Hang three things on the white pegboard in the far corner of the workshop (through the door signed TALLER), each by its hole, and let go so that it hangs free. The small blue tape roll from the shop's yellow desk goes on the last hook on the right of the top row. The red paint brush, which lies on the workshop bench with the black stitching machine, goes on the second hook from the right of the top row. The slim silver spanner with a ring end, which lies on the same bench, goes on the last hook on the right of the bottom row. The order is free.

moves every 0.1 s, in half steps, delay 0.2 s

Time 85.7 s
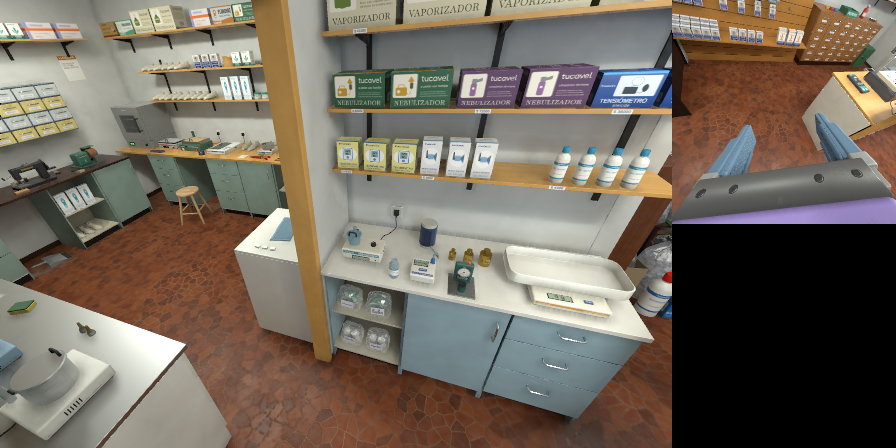C533 R934667289553555435449460424084e853598323

B502500501
B507501502
B513502504
B520503505
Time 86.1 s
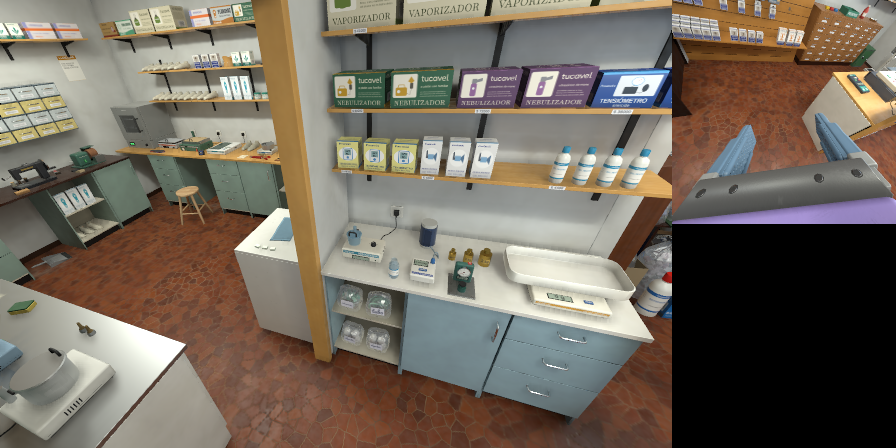C533 R935666290554554436449460424084e854598323

B526504507
B531505509
B536506510
B541507512
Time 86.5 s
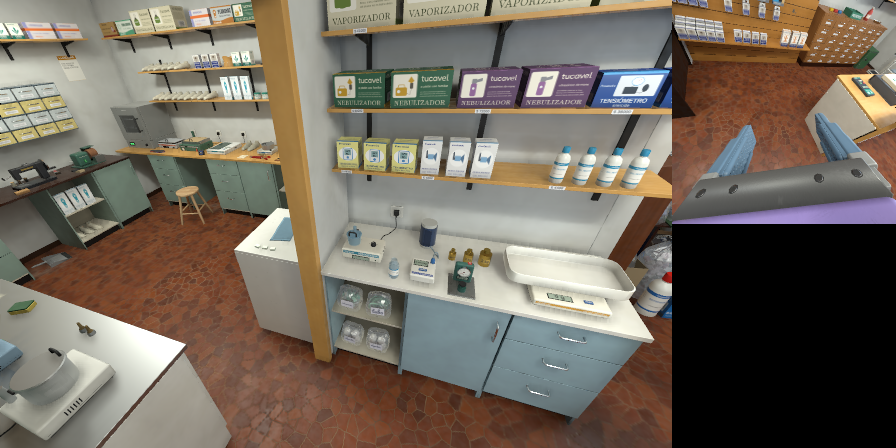C533 R945667293555555437450460423084e861598325

B546507513
B550508514
B555509516
B558509517
